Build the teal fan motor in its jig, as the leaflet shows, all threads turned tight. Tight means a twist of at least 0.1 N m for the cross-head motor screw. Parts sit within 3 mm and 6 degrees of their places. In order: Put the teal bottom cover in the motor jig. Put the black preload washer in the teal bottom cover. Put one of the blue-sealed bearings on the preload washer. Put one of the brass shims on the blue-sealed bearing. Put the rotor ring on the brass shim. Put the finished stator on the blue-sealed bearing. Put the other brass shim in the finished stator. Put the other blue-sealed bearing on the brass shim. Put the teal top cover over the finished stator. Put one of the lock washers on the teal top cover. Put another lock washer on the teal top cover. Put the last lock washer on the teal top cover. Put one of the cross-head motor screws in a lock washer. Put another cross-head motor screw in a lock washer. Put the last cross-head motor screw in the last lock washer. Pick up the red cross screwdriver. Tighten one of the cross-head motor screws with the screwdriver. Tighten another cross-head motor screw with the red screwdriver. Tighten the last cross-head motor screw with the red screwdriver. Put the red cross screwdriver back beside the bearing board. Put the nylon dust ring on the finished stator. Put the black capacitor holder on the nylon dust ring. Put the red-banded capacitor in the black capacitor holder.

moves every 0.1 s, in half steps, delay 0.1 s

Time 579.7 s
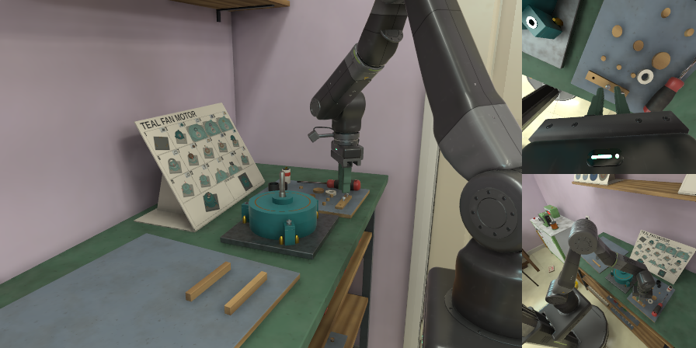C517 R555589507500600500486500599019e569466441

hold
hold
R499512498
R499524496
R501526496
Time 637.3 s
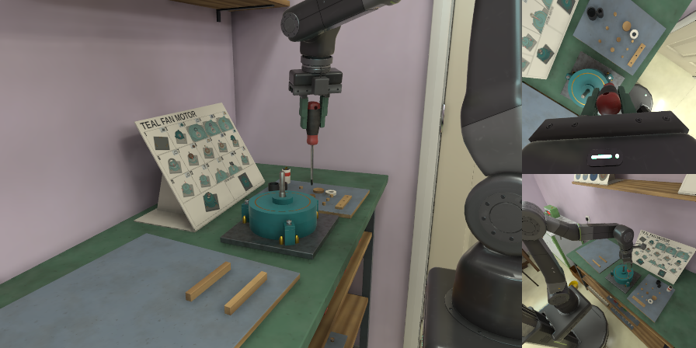C517 R530540481495598518596499530033e581448400

R481496458500386500500
R476496449502386499500
R474498441501388498500
R472498435499388498500
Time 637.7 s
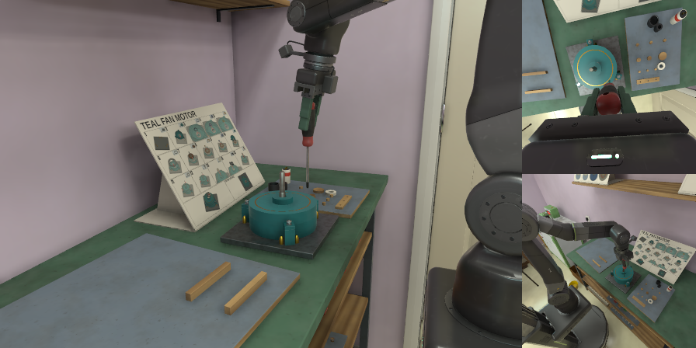C517 R526539472483598509541498591033e585447396

R471500432498386501500
R471502432498386501500
R471504434500388500500
R474504437500388500500
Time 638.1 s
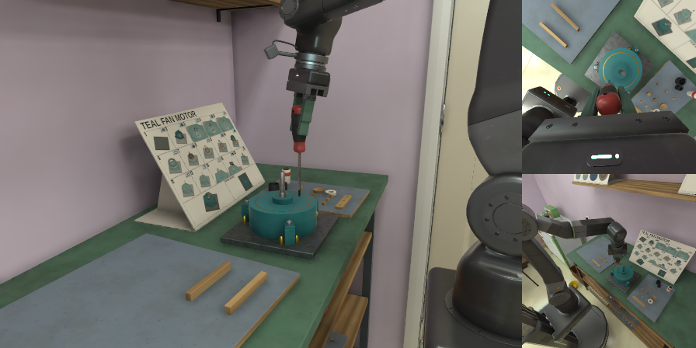C517 R519539458483598494460499591033e585447395

R479504444500388500500
R482506453500388500500
R487508464500388500500
R492510473500394500500
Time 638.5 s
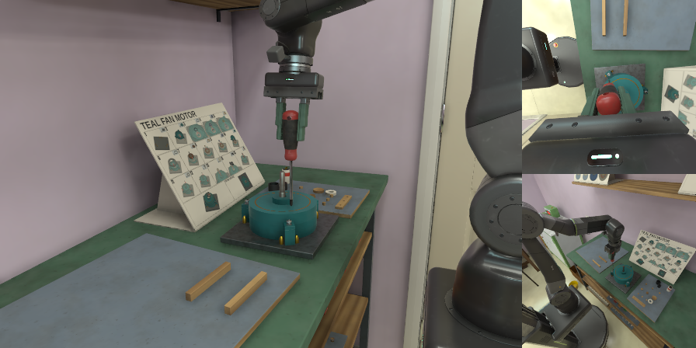C517 R515541447492598484409499541033e581448396

R498514486500418500500
R500516494500446500500
R502510499500472500500
hold
